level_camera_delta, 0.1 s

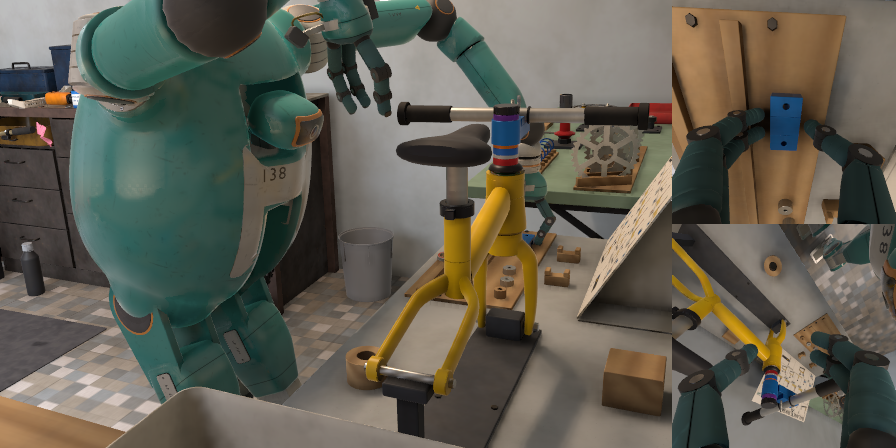R 38 131 967, 24 96 12, -44 0 90, 58, tips 0 -38 145, 12 37 147, -12 37 147. L 377 503 1440, 0 100 -1, 89 0 -46, 43, tips 0 31 145, 12 -29 147, -12 -29 147. Base. Camera 522, -2 30 95, 100 6 0

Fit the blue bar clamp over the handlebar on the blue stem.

R500500500500500500499t500501500i500500500m500500500 L500500500500500500490t500493500i500507500m500507500 B500500500
